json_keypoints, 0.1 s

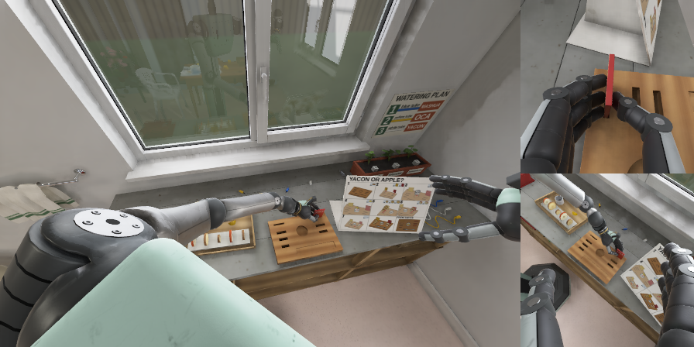R 514 -187 1295, 21 72 -66, 98 -10 19, 126, tips 0 -75 145, 23 74 147, 0 74 147, -23 74 147. L 680 44 834, 54 -56 -63, -72 -69 -1, 2, tips 0 11 145, 23 -8 147, 0 -8 147, -23 -9 147. Base. Head 31 46. Camera 124 40 1635, 59 36 -72, 52 -85 0
{"right": {"points": [489.2, -273.2, 1374.2, 442.7, -179.2, 1280.7, 585.3, -193.9, 1309.1], "thumb": [0.0, -75.3, 145.1], "index": [23.0, 73.6, 146.7], "middle": [0.0, 73.6, 146.7], "ring": [-23.0, 73.6, 146.7]}, "left": {"points": [615.0, 110.6, 909.7, 672.2, 36.2, 834.2, 688.0, 51.3, 834.4], "thumb": [0.0, 11.1, 145.0], "index": [23.0, -8.4, 146.6], "middle": [0.0, -8.4, 146.8], "ring": [-23.0, -8.5, 146.9]}, "base": [0.0, 0.0, 0.000], "head": [0.548, 0.804]}

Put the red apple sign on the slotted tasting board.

{"right": {"points": [489.1, -273.1, 1374.4, 442.6, -179.2, 1280.7, 585.1, -193.9, 1309.2]}, "left": {"points": [614.7, 110.0, 905.6, 672.7, 36.4, 830.0, 687.1, 50.2, 830.3], "thumb": [0.0, 3.6, 142.2], "index": [23.0, -4.6, 145.0], "middle": [0.0, -3.7, 145.1], "ring": [-23.0, -3.9, 145.1]}, "base": [0.0, 0.2, 0.000]}
